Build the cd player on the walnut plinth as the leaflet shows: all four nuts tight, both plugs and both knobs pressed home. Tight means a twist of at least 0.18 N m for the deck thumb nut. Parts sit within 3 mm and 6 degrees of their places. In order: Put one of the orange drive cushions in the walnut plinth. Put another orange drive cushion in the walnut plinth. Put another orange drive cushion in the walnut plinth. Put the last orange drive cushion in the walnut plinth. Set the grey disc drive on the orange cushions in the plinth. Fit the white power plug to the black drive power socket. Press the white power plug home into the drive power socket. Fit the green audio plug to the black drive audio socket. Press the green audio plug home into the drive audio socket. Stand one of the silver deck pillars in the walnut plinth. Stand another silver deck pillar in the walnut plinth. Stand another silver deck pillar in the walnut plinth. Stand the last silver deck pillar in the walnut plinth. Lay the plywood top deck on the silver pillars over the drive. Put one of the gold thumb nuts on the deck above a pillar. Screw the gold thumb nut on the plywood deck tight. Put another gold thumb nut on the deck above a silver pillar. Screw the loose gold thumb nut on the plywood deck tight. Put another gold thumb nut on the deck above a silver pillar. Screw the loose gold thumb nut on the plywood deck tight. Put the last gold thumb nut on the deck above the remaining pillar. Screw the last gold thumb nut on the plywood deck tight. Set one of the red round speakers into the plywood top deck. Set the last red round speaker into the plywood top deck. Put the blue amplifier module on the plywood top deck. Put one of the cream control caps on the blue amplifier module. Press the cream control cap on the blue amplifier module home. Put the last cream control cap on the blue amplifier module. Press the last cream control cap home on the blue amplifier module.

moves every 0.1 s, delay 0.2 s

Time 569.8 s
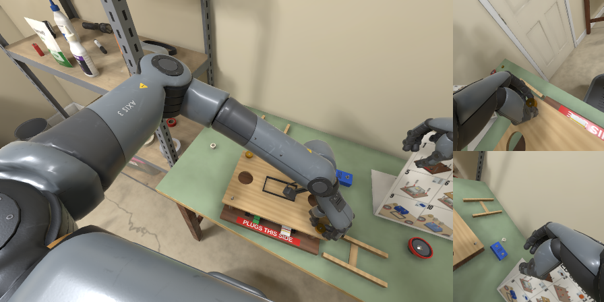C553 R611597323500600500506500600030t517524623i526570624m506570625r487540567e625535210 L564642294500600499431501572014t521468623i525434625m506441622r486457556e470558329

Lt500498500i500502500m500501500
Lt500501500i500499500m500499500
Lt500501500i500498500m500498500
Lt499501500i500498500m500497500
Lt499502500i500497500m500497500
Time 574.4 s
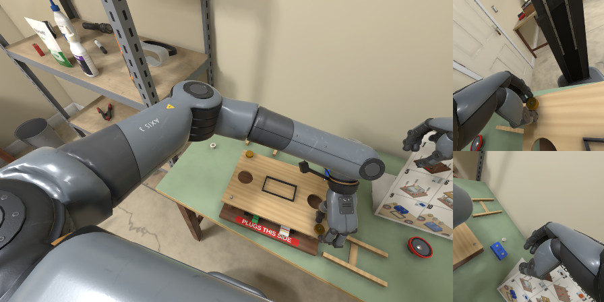C553 R611597323500600500506500600030t517524623i526570624m506570625r487540567e625535211 L565642293500600500494500600029t517476624i526430625m506430624r487460567e484566322

L498502499
hold
Lt501500500
hold
Lt501496500i500504500m500503500
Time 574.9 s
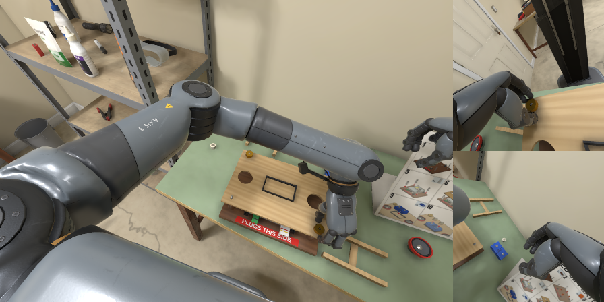C553 R611597323500600500506500600030t517524623i526570624m506570625r487540567e625535210 L564642292500600500494500600032t515479624i526430625m506430624r487460567e484566323

Lt501490500i500505500m500509500
Lt501488500i500505500m500504500
Lt501494500i500505500m500505500
Lt501494500i500500499m500504501
Lt502491498i500505499m500503499
Lt503478493i499511497m500508496r500500497
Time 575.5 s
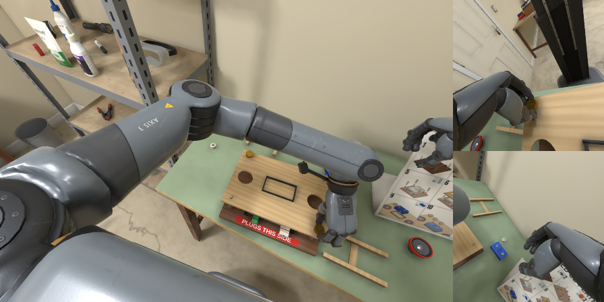C553 R611597323500600500506500600030t517524623i526570624m506570625r487540567e625535210 L564642292500600500494500600020t516472624i525434625m506436624r487460567e484566323

Lt504468487i499517495m500512493
L500501500500506500500t504468486i498519493r500500497
L500501499500523500500t504468486i498521493m500511495r500500497
L500501499500539500500r500500497e534501478
L499501499500546500500t505471487i498522492m500508496
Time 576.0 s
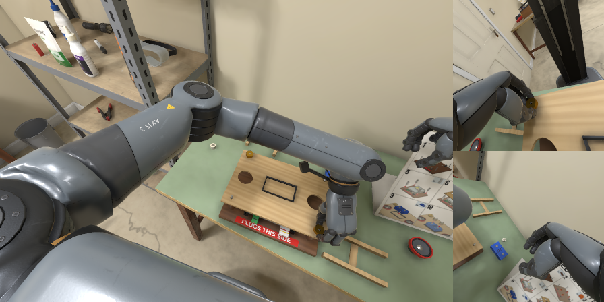C553 R611597323500600500506500600030t517524623i526570624m506570625r487540567e625535210 L564642292500600500502500600013t516468623i525433625m506442622r487460563e485566322

L497501500500541500500t508476490i498522493m500503499r500500497
L496501503501524500500t507480492i498519494m500501500
R497499502500500500500 Lt506484494i499516496m500501501r500499497
L496501507501502500500t504487495i499514496m500500501
R498500503 Lt504492498i499511497m500498502r500499498
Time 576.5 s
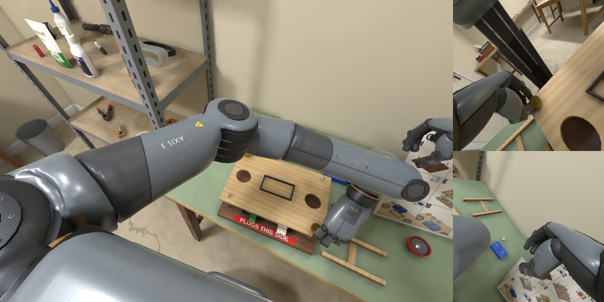C553 R610597323500600500506500600030t517524623i526570624m506570625r487540567e624535211 L564643291500600499559501581000t514459621i525436625m506449620r487460559e499567312

L498501506t503496499i499509497m500496502r500499499
R500500501 Lt503500500i499507498m500495502r500499499
Lt502501500i500506498m500496502r500499499
Lt502502501i500506499m500497502r500499501
Li500505499m500498501r500500502
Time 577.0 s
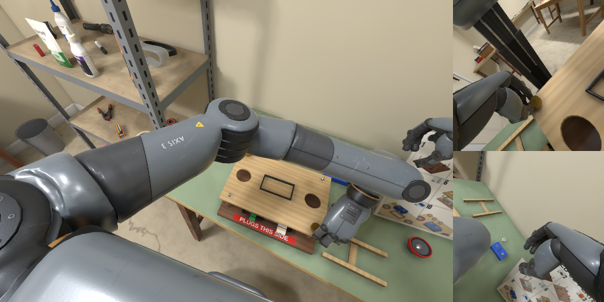C553 R611597323500600500506500600030t517524623i526570624m506570625r487540567e625535211 L564642291500600499560501580004t515461621i525436625m506444622r487458557e499567312

L499501504t502498500i500506499
R500501500 Lt501499500i500505499
L500501503t501500500i500504499r500501501
Lt501501500m500499500r500501502
hold
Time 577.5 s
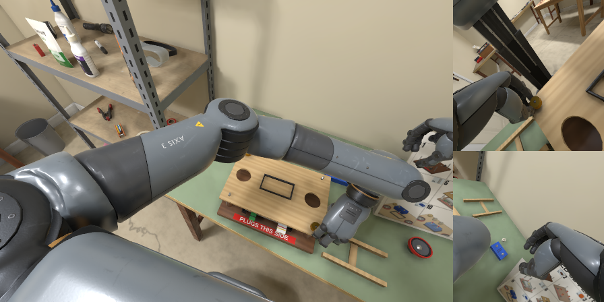C553 R611597323500600500506500600030t517524623i526570624m506570625r487540567e625535211 L564642292500600499560501580007t515463622i525436625m506442624r487458559e499567311

L500501502i500502499
L501500500t500499500i500501500m500501500r500500499
L501500498t500499500i500499500m500501500
L501499498t500501500i500498500m500499500
L501498498t500502500i500497500m500497500
L501498498t500504500i500496500m500496500
L500498499t501510501i501493500m500490501r500500503
